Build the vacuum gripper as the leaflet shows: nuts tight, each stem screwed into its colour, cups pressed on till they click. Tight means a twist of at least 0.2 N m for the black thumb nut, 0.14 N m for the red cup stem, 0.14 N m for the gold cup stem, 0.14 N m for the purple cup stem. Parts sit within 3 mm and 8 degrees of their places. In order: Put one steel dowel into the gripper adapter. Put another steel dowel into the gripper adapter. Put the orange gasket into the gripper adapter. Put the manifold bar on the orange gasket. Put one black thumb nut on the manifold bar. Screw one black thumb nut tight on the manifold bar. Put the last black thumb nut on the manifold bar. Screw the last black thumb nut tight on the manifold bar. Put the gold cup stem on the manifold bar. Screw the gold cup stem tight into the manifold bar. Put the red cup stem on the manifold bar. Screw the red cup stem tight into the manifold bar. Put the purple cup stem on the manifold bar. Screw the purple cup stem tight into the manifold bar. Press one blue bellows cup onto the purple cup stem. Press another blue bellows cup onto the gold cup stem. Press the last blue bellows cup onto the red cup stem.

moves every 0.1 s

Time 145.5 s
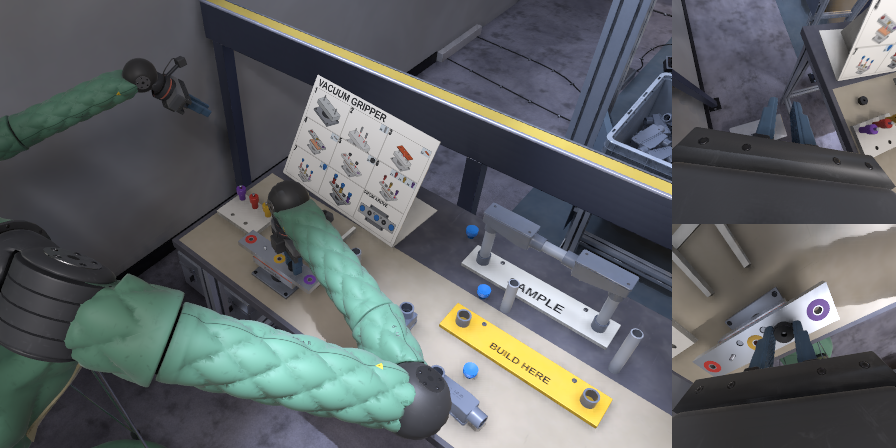C546 R480770472500600500544500410026e534715358 L412750601566570527538499407020e266735526

R499499500500555500500
R499499500500555500500e493515503
R499499500500556500500
R499499500500552500510
R499499499500531500500
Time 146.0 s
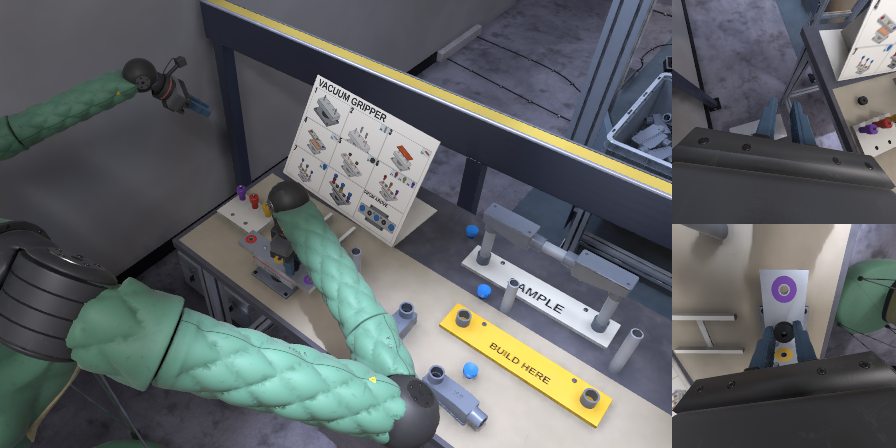C546 R480770472500600500448500415026e530722357 L412750601566570527538499407020e266735526

R499499499500512500500
hold
R499499500500496500500
R499499500500477500500
R499498499500456500500
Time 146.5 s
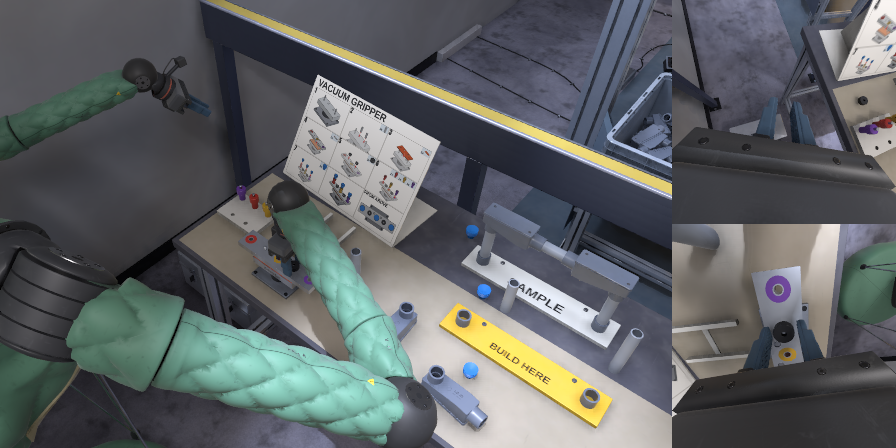C546 R479770472500600500451500413036e530722357 L412750601566570527538499407020e266735526

R500498499500447500500
R499498499500445500500
R499498500500445500500e507486508
R499498500500445500500
R500499499500445500500
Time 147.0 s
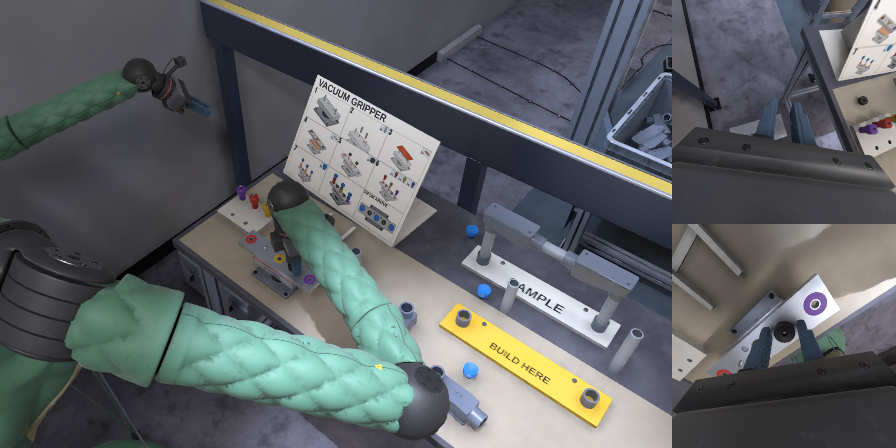C546 R479769472500600500546500411036e534714359 L412750601566570527538499407020e266735526

R499499499500444500500
R499498499500446500500
R499498499500445500500
R500498499500446501500
R499499499500446501500
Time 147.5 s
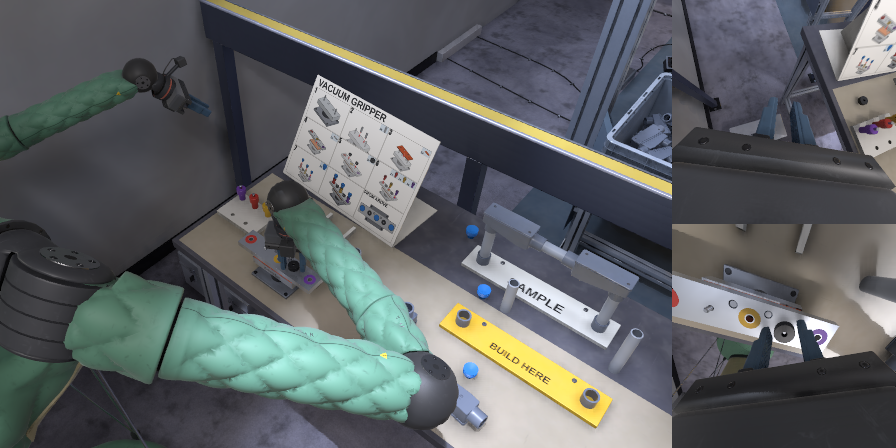C546 R479770472500600500600500494036e537708360 L412750601566570527538499407020e266735526

R499499500500445500500e505489508
R499499500500445500500
R499498500500444500500
R499498499500444500500
R499498499500444500500
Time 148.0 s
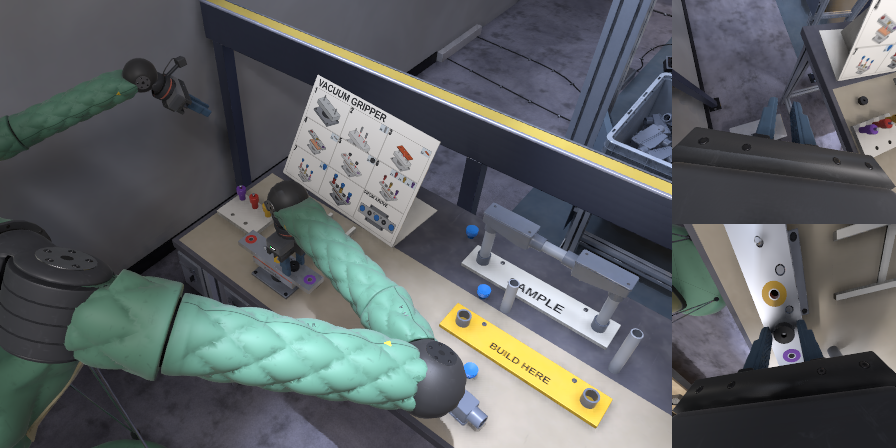C546 R479770472500600500557500582036e539702362 L412750601566570527538499407020e266735526

R499498499500445501500
R499499499500446501500
R500498500500446500500
R500499499500444500500e503490508
R499498500500445500500
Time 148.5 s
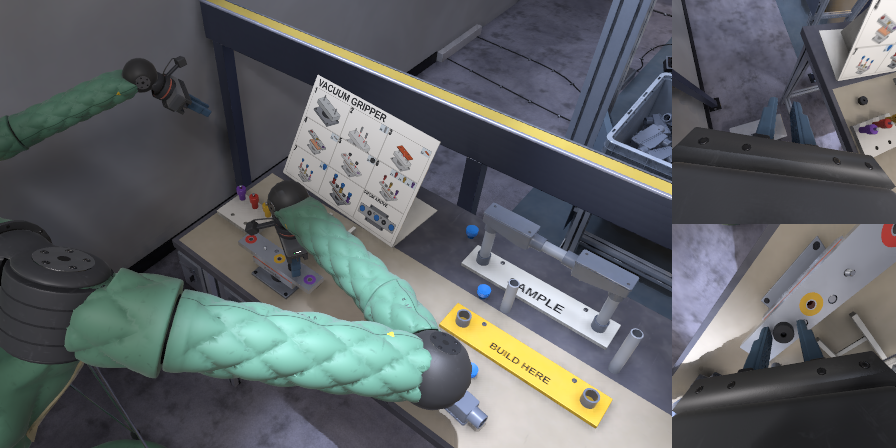C546 R480770472500600500460500592036e541697363 L412750601566570527538499407020e266735526

R499498499500446500500
R498499499500445500500
R499498499500445500500
R499499499500449500500
R500499500500468500500
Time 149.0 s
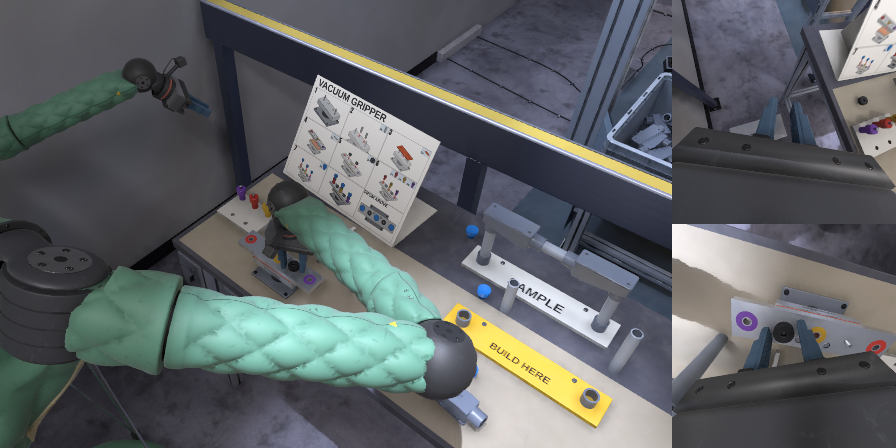C546 R479770472500600500401500516036e542693364 L412750601566570527538499407020e266735526

hold
R499498500500498500500
R499498499500500500464
hold
hold
hold
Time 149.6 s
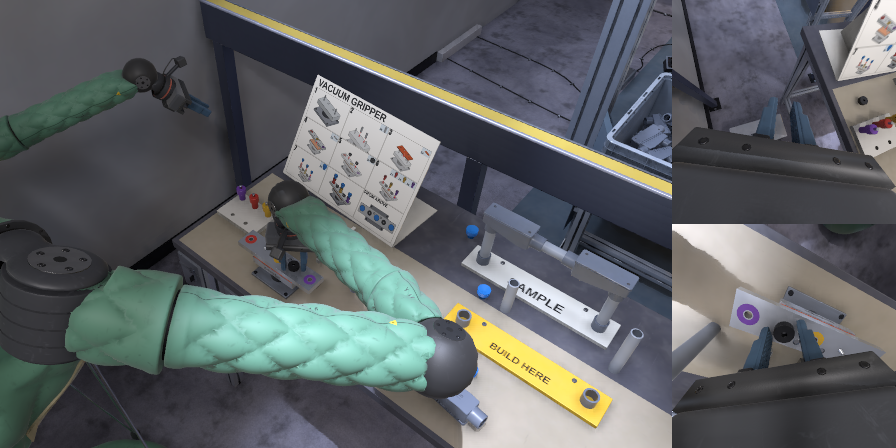C546 R480770472500600500400500506036e542693364 L412750601566570527538499407020e266735526

hold
hold
hold
hold
R499499500500523500500
R499499500500546500500e498507504
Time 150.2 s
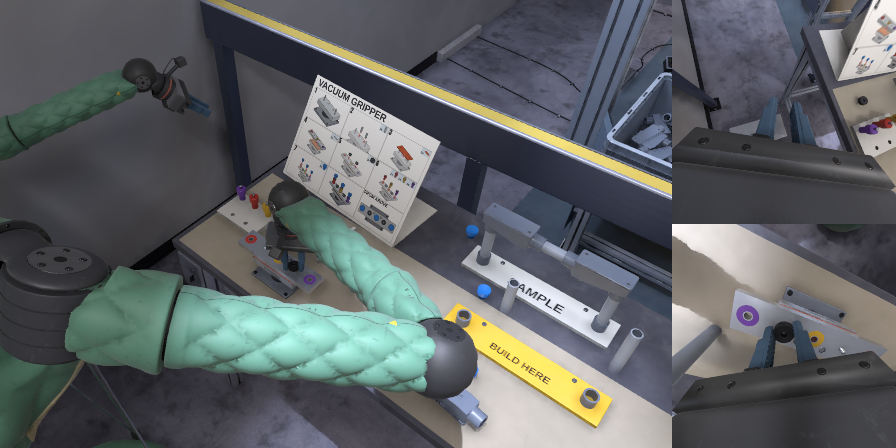C546 R479770472499600500402500518026e542693364 L412750601566570527538499407020e266735526

R499499500500556499500
R499499500500557499500
R499499500500557500500
R499499500500557500500
R499499500500557500500
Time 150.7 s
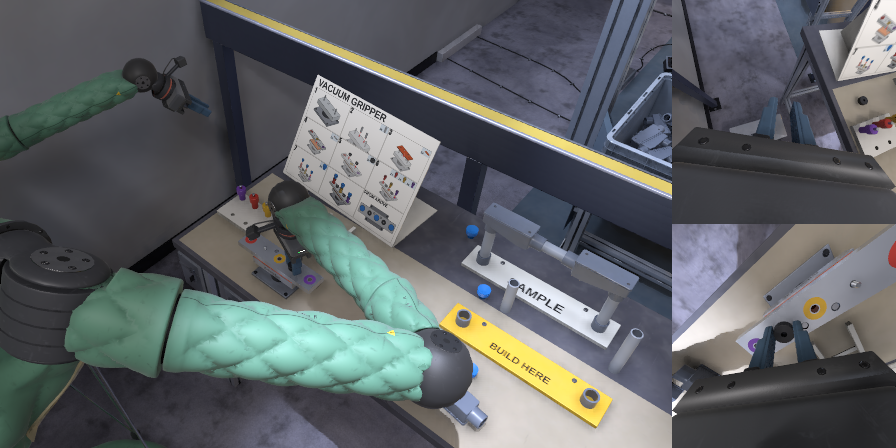C546 R479770472500600500465500594026e540698363 L412750601566570527538499407020e266735526

R499499500500557500500e497509503
R499499500500557500500
R499499500500556500500
R499499499500556500500
R499499499500556500500
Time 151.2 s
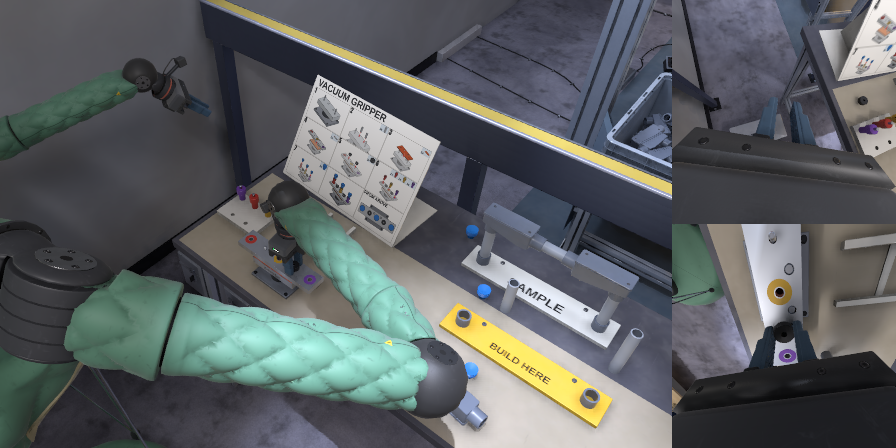C546 R479770472500600500563500578026e539702361 L412750601566570527538499407020e266735526

R499499499500557500500
R499499500500556500500
R499499500500556500500e496511503
R499499500500557500500
R499499500500556500500
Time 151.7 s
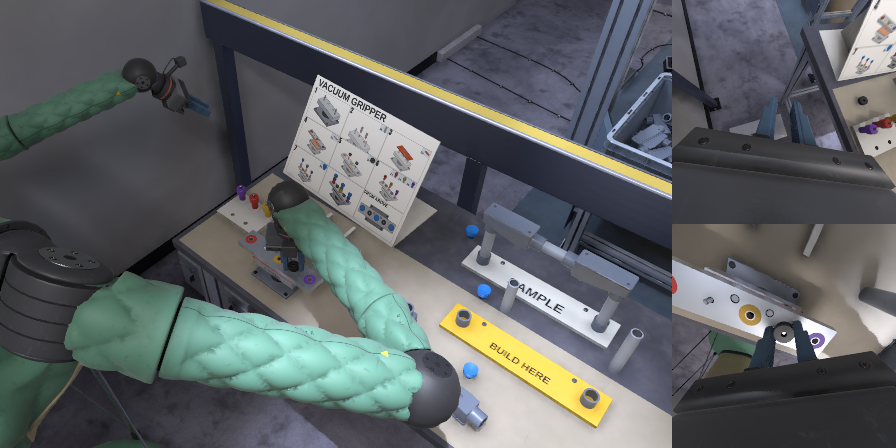C546 R480770472500600500599500485026e537708360 L412750601566570527538499407020e266735526

R499499499500556500500
R499499499500556500500
R499499499500554500500
R499499499500545500500e495511503
R499499500500538500500
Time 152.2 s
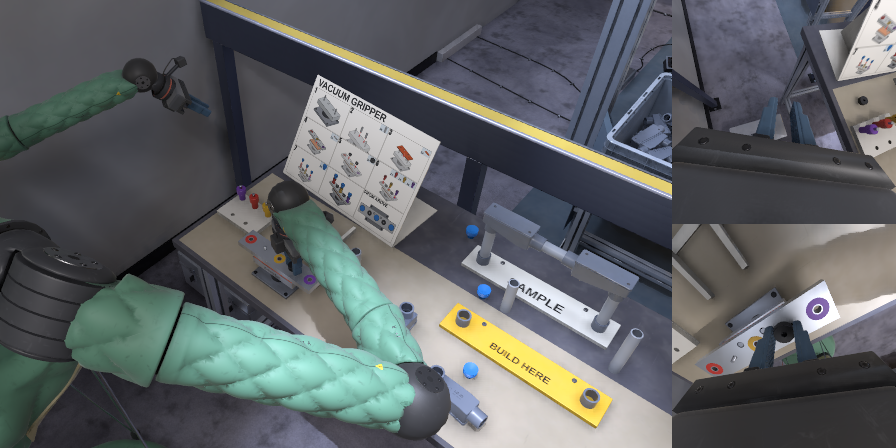C546 R480770472500600500544500410026e534714358 L412750601566570527538499407020e266735526

R499499500500533500500
R499499499500529500500
R499499500500519500500
hold
hold
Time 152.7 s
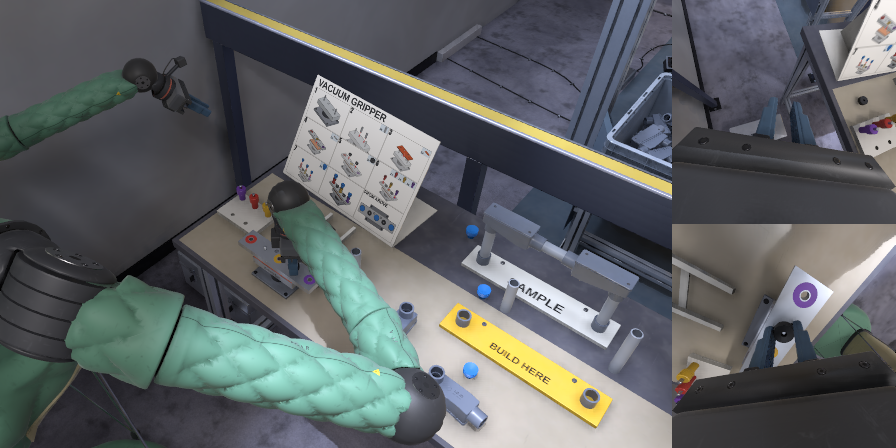C546 R479770472500600500505500400026e533717358 L412750601566570527538499407020e266735526

hold
R499499499500509500500
R499499499500518500500
R499499499500522500500
R499499500500521500500
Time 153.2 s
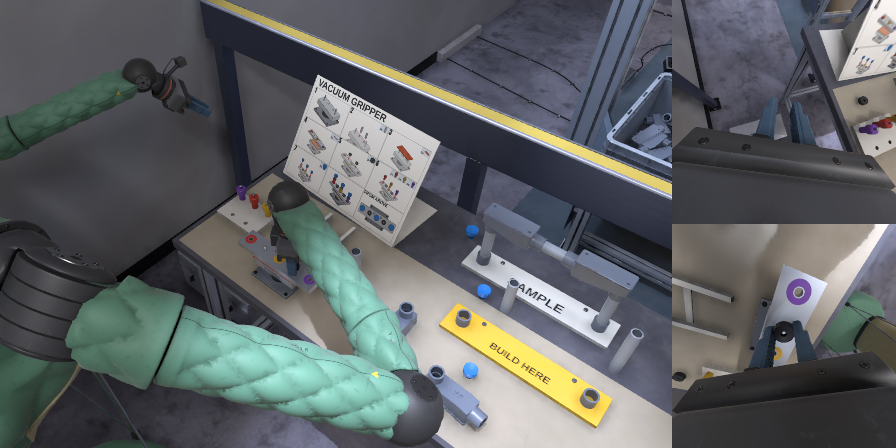C546 R479770472500600500484500401026e532719357 L412750601566570527538499407020e266735526

R499499500500514500500
hold
hold
R500499499500507499500
R500499499500512499500
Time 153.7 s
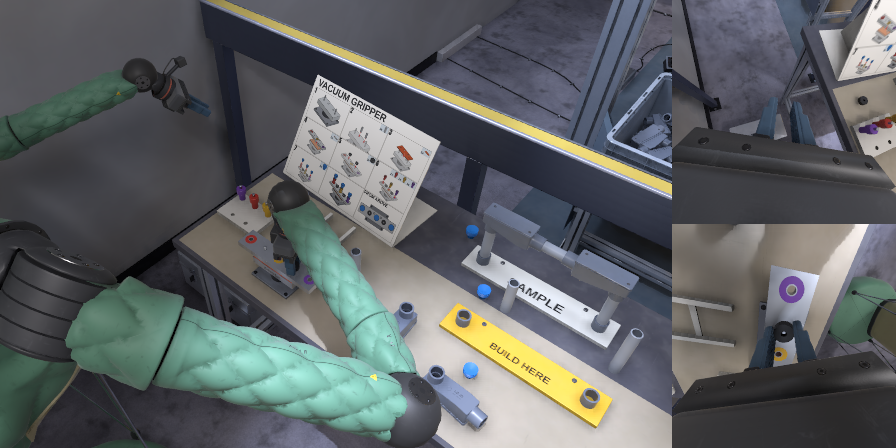C546 R479770472500600500469500405026e531720357 L412750601566570527538499407020e266735526

R499499499500509500500
hold
hold
hold
hold
R499499500500507500500
